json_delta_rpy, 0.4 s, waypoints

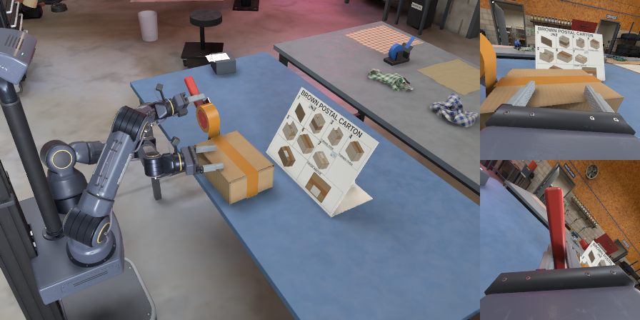R 626 150 199, 100 3 0, 2 -63 77, 22. L 552 -122 115, 97 -23 -4, -23 -97 0, 100. Base. Camera -16 -1264 1083, 40 68 -61, 87 -50 1

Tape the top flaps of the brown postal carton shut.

{"right": {"position": {"x": 0.9, "y": -6.0, "z": 7.1}, "rotation": {"roll": 0.8, "pitch": 0.1, "yaw": -0.4}, "grip": 0.00}, "left": {"position": {"x": 1.0, "y": -0.4, "z": -9.2}, "rotation": {"roll": 0.5, "pitch": 1.7, "yaw": 0.0}}, "base": {"forward": 0.0, "left": -0.1, "turn_left": 0.0}}
